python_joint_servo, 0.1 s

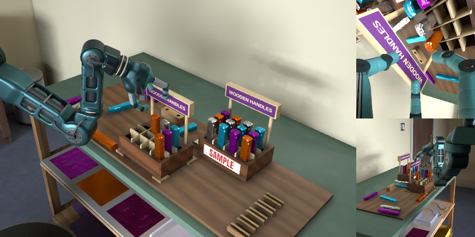R joints 56 48 123 16 -109 -148, 437 -352 236, 58 0 -82, -39 88 -27, 64, tips 0 -41 152, 35 20 152, -35 20 152. Torso joints 517. Base. Camera -261 -1127 834, 61 58 -55, 70 -71 2
arm.servo_j([0.974, 0.846, 2.155, 0.274, -1.905, -2.579])
arm.gripper.move(0.064)
arm.move_thumb(0.000, -0.041, 0.152)
arm.move_index(0.035, 0.020, 0.152)
arm.move_middle(-0.035, 0.020, 0.152)
torso.move(0.517)
base.move(0.000, 0.000, 0.000)

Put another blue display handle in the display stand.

arm.servo_j([0.861, 0.992, 2.006, 0.090, -1.928, -2.575])
